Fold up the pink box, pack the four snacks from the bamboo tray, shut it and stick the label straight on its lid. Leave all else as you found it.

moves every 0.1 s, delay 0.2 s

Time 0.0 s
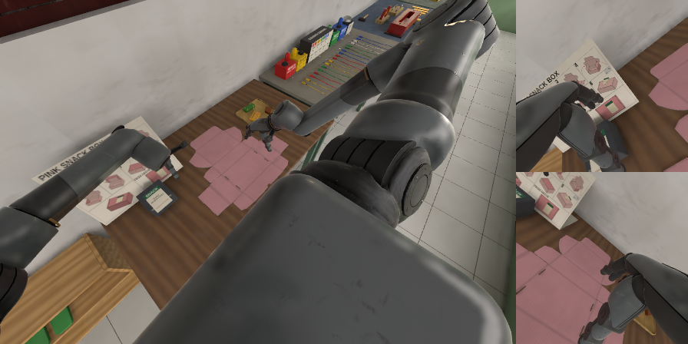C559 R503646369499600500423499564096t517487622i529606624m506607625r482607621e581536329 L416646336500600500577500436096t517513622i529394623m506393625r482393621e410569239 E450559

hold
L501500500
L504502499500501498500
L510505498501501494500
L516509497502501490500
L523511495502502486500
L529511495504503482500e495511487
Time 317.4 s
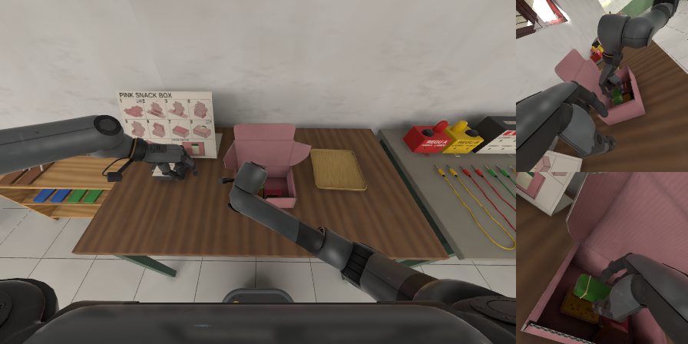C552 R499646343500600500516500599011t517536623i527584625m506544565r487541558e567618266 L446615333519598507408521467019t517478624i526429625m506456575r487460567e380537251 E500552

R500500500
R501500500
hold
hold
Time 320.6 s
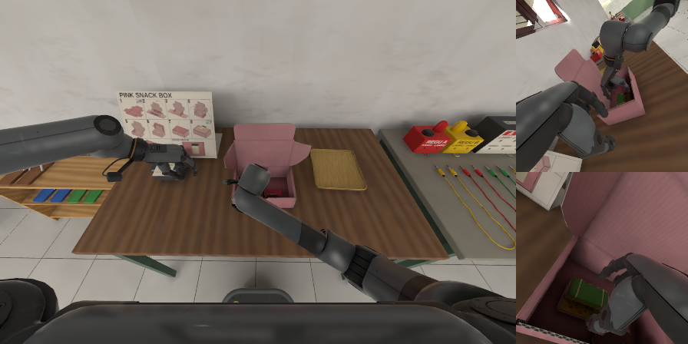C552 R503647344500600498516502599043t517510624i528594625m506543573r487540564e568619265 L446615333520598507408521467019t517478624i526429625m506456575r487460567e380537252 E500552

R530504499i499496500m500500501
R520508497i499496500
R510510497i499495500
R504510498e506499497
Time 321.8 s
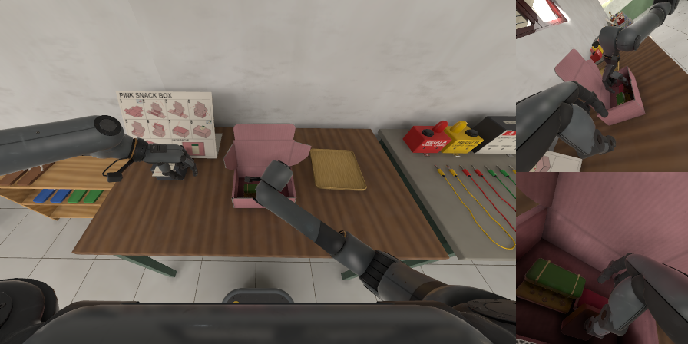C552 R517652347500600493516507598041t516507624i527585625m506544575r487540566e577618262 L446615333519598507408521467019t517478624i526429625m506456575r487460567e380537252 E500552

R500491501502500500500
R501483496503500500500
R502474491503500500500
R504466487502500500500
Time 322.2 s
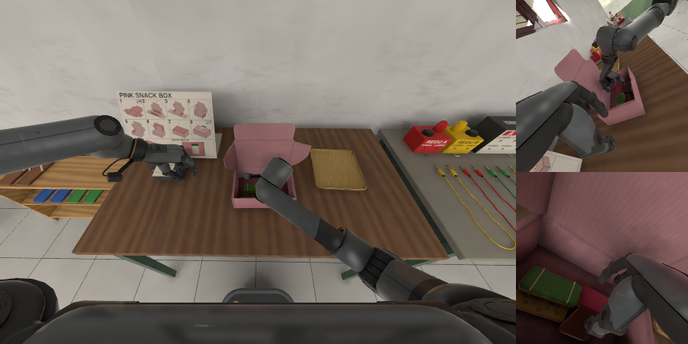C552 R517649349500600496516504599041t517507624i527585625m506544575r487540566e577618263 L446615333519598507408521467019t517478624i526429625m506456575r487460567e380537252 E500552

R505462485502500500500
R505467486e506498501
R503482492501500499500
hold
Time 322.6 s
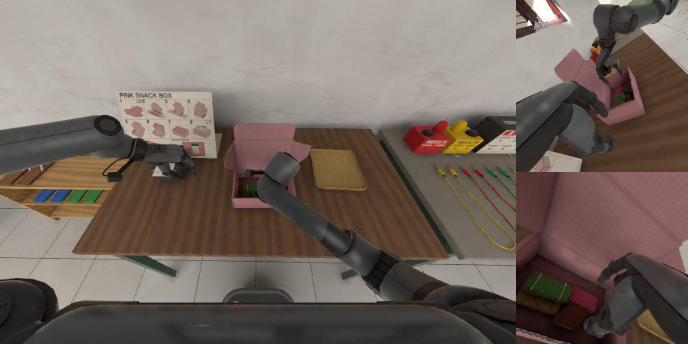C552 R519634343499600500516500599041t517507624i527585625m506544575r487540566e580618262 L446615333520598507408521467019t517478624i526429625m506456575r487460567e380537252 E500552

hold
hold
hold
R509493498502494501500t500503500i500495500 Lt499501500i500499500
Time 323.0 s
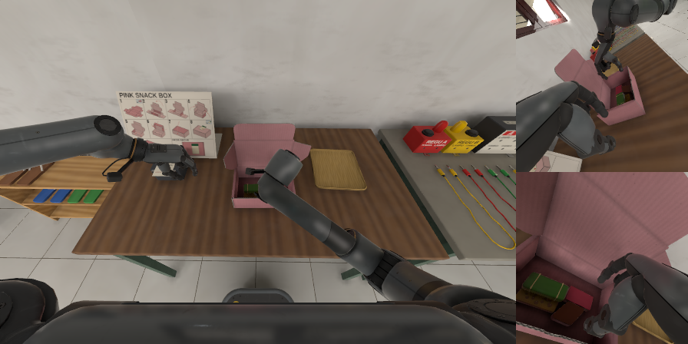C552 R520632342500600501516499599041t517507624i527585625m506544575r487540566e580617262 L446615333519598507408521467019t517478624i526429625m506456575r487460567e380537252 E500552

R518487496503487501500t499508500i499490500
R524484494504483501500t500510500i499488500 Li500499500
R525483493505482501500t500509500i500495500 Lt500501500
R525483494505482501500t500507500i500495500
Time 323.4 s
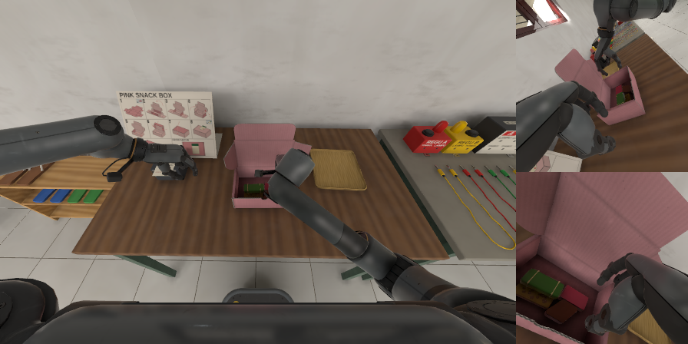C552 R526628341499600504500496600029t517514624i526576625m506544575r487540566e589616258 L446615333520598507408521467020t517479624i526428625m506456575r487460567e380537252 E500552

R524483494505482501500t500505499i499491498m500500499 L502501500
R523483495505482501500t500499500i500498500m500500501 L511505501500503502500
R522484495505482500500t500499500i500500501m500500501 L524510502499506504500
R520486498504483500500t500512498i499490498m500500498r500500499 L536515503499509505500
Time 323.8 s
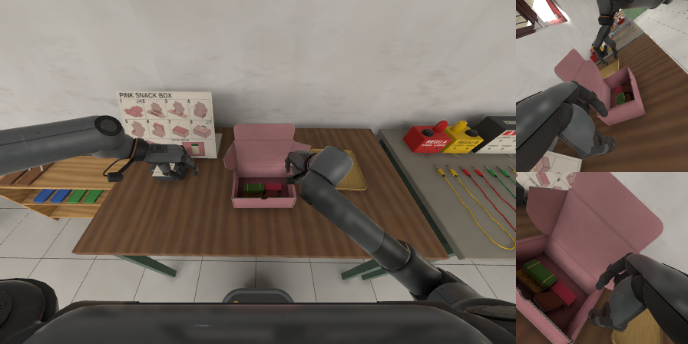C552 R536620339495599512474488596019t517521623i525568624m506544575r487540566e603611249 L448616333519598507407520469021t517479624i526428625m506456575r487460567e380538253 E500552

R516488502503482501500t500502500i500501500m500500499r500500501 L544519504499511506500
R511490505503482501500r500500501 L548521504499512507500
R508492507503482500500m500500501 L548522504499512507500e520517542
R506493509503482500500 L543526504499510506500e524517542
